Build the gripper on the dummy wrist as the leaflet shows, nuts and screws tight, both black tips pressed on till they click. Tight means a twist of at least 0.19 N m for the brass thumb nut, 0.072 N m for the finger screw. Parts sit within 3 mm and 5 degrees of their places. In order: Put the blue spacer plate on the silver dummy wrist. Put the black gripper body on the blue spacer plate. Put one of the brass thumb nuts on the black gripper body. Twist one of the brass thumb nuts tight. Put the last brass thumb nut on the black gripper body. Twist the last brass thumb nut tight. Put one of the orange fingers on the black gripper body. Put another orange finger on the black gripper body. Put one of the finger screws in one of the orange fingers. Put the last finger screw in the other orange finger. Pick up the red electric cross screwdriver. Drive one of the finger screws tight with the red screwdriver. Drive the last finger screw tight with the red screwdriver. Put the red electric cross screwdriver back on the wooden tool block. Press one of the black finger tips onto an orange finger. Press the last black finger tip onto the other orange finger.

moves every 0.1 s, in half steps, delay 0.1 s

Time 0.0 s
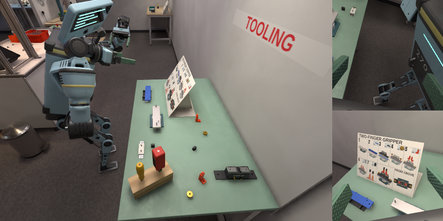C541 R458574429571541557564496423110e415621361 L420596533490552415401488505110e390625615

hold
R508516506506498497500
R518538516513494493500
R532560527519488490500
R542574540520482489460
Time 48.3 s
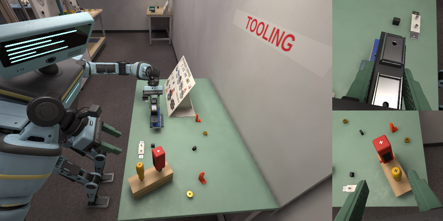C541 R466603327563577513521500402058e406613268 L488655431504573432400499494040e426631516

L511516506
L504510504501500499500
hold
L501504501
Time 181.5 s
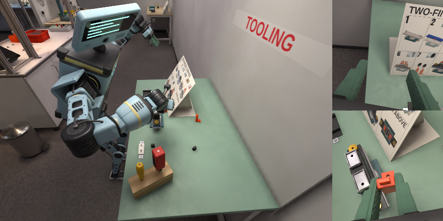C541 R500639418511573567599500484021e437600331 L489603561564577493490500400058e413605614

R445508553500470500500e521496510
R457506542501476501500
R470506529501482501500
R483504517500490500500
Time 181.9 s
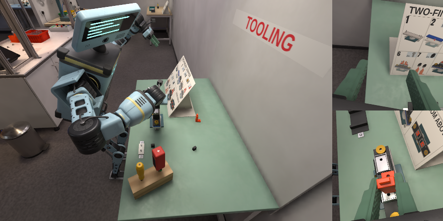C541 R491640427499573568600500502021e441599332 L489603561564577493490500400058e413605614

hold
hold
hold
R500504517501500501500
R498508535503500500500
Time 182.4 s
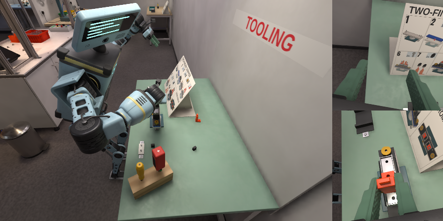C541 R490641428497573568600500505021e442599333 L489604561564577493490500400058e413605614

R496510545503500500500
R496512542503502500500
R498516530
R500516514
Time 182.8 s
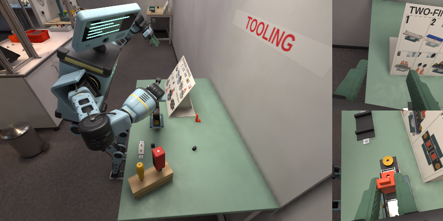C541 R489643438497572569600500504021e448599337 L489604561564577493490500400058e413605614

R500512503
R500506500
hold
hold
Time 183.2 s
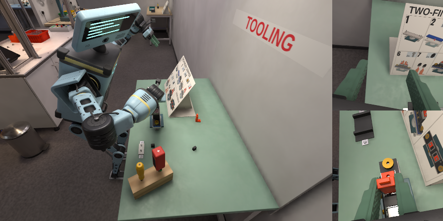C541 R489646439497572569600500504021e449600337 L489604561564577493490500400058e413605614

hold
R499502501
R499504501
R500506500
R500508500
R500510500
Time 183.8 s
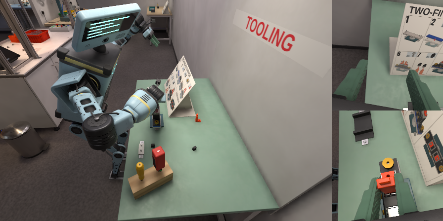C541 R489646439497572569600500504021e449600337 L489604561564577493490500400058e413605614

R500512500
R500512500
R500500500
hold
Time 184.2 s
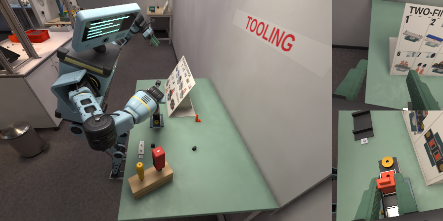C541 R489648439497572570600500504021e449601337 L489603561564577493490500400058e413605614

hold
hold
hold
hold
R500500500500500500510
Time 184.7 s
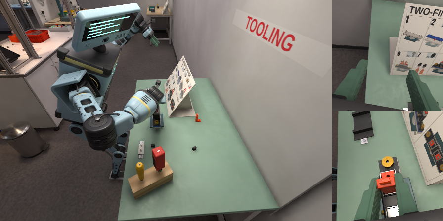C541 R489648439497572569600500504021e449601337 L489604561564577493490500400058e413605614

R500500500500500500506
hold
hold
R500496500
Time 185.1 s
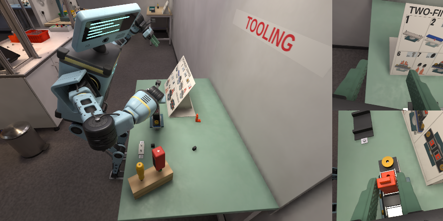C541 R489648439497572569600500504027e449601337 L489604561564577493490500400058e413605614

R500474500
R501450499
R510440499499502501500
R523442498499504501500
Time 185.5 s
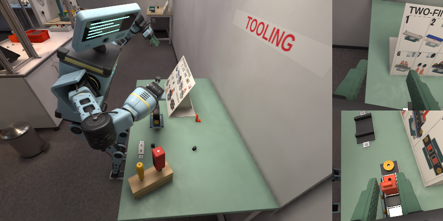C541 R489641439497572569600500504027e448599337 L489603561564577493490500400058e413605614

R554464495497508500500
R585488493497512500505e531484526
R599512491497512500500
R599526491497510500500
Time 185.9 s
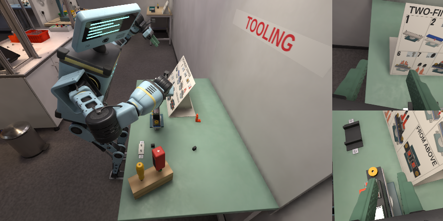C541 R506635437502573568600501496032e455595342 L489604561564577493490500400058e413605614

R595536489499508499500
R592542489499506499500
R591546490499506499500e542516540
R589548492499506499500 Le497498500
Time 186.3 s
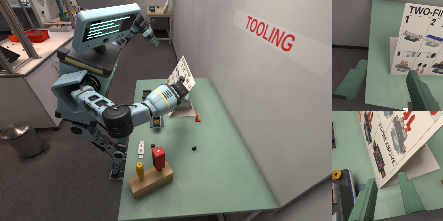C541 R526643435505574567600501491032e464599351 L489603561564577494490500400058e413604614

R589550492
R588556490499504501500
R584546492
R574544493499504499500
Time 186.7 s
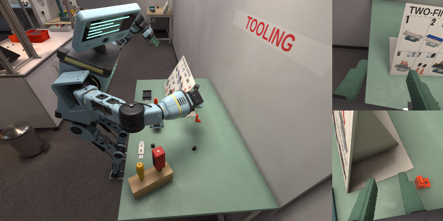C541 R544652433507575566599501489032e472604359 L489603561564577494490500400058e413605614

R558536494
R541526497
R521514499
R507506499500502500500
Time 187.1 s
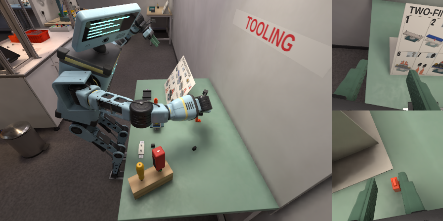C541 R555659432508575566599501487032e479611372 L489604561564577494490500400058e413605614

hold
hold
R501516510499496499500
R505532517500490497500
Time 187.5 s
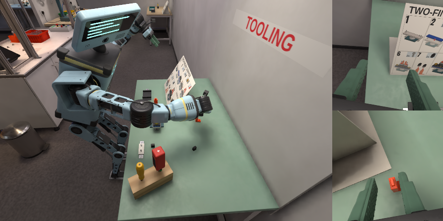C541 R555660432508575566599500487032e479611372 L489603561564577493490500400058e413605614

R505540517500492500500
R504540510500496500500
R501540504
R500540500
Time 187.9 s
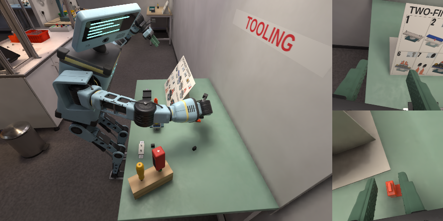C541 R556668435505575566600500492032e481616377 L489604561564577493490500400058e413605614

R500536500
R500532500
R500520500
hold
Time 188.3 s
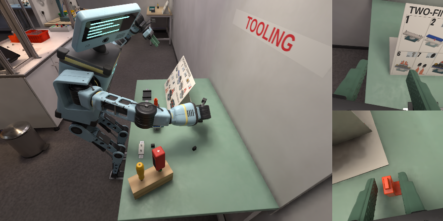C541 R556676435506575566600500492032e481620379 L489604561564577493490500400058e413605614

hold
R500500500500500500468
hold
hold
hold
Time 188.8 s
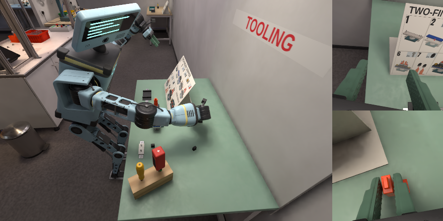C541 R557676435506575566600500492011e481621379 L489604561564577493490500400058e413605614

hold
hold
R499474499e502478493
R497448500500502500500
R493430498500512500500
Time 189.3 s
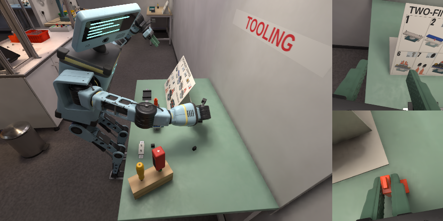C541 R556674435505575566600500492011e481619379 L489604561564577493490500400058e413605614

R482426498500522500500
R472414497500530500500
R463412496500534500500
R460414496500536500500e454420441
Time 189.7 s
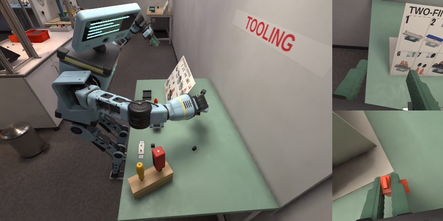C541 R553658435516575564597499477011e476607366 L489604561564577493490500400058e413605614

R458418496500536500500e456422454 Le501498501
R458422496500536500500e455426462 Le501500501
R456428495500538503500
R456428495500538503500
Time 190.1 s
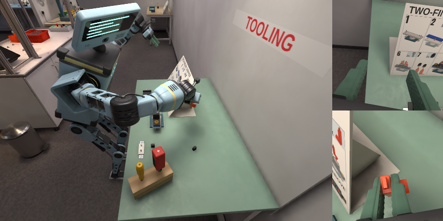C541 R543640434533575558587499451011e466591355 L489604561564577493490500400058e413605614

R458434494500538500500e458440485
R459436495500538500500e464460485
R459438495500538500500e473478487
R462440495500536500500e482488490
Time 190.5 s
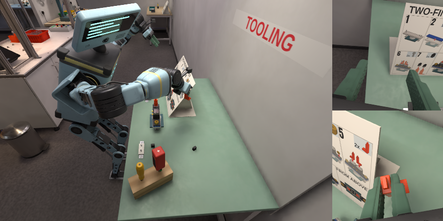C541 R534625433548575546570500428011e457578351 L489604561564577493490500400058e413605614

R468446495501534501500e490492496
R476458495501528501500e496496499
R483470497500520500500e499494501
R490486498
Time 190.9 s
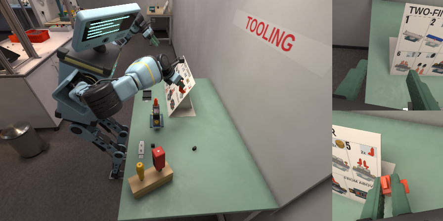C541 R526613432558575533550500413011e454576349 L489603561564577493490500400058e413605614

hold
hold
hold
B496500500
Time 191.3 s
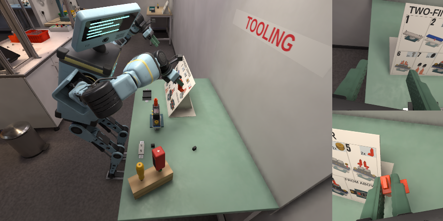C541 R525611431559575531546500411011e454575349 L489604561564577493490500400058e413605614

B484500500
B468500501
B455500501
B449500501
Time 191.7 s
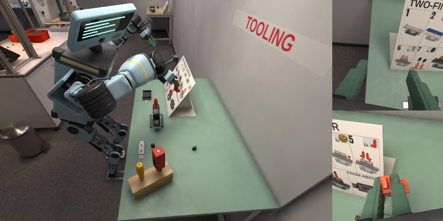C541 R514612431558575531547500412011e442575349 L477604561564577494490500400058e401605613

B451500501
B460500501
B475500501
hold
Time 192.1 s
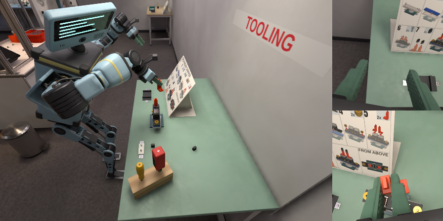C541 R495611431559574531547500412011e426575348 L458603560564576494491500400058e385605613

hold
hold
hold
hold
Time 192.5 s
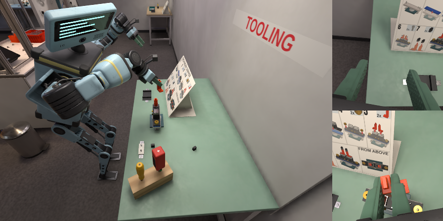C541 R496612431558575531547500412011e425575348 L460604560564577494491500400058e383605613

hold
hold
hold
hold
